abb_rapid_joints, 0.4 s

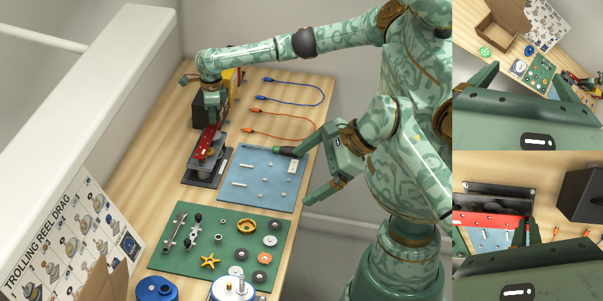R joints 49 40 -43 55 88 -101 -143, 517 -435 122, 0 1 -100, -4 -100 -1, 8. L joints 64 79 -26 137 118 -104 -90, 391 306 518, 66 -17 -73, -2 -98 21, 110. Torso joints 473. Base. Camera 637 1297 1396, -7 -77 -63, -99 10 -1
T_ROB_R: MoveAbsJ [49.0,40.2,-42.6,54.9,87.6,-101.3,-143.3], vmax, fine, tool0;
T_ROB_R: g_MoveTo 7.8;
T_ROB_L: MoveAbsJ [64.2,79.1,-25.8,136.5,117.9,-103.8,-89.7], vmax, fine, tool0;
T_ROB_L: g_MoveTo 110.0;
Set_torso [472.9];
Set_base [0.0,0.0,0.0];

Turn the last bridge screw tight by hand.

T_ROB_R: MoveAbsJ [49.0,40.7,-43.4,55.3,87.7,-100.2,-96.5], vmax, fine, tool0;
T_ROB_R: g_MoveTo 0.0;
T_ROB_L: MoveAbsJ [64.3,79.0,-25.9,136.5,117.9,-103.9,-89.6], vmax, fine, tool0;
Set_base [0.0,-0.1,0.0];
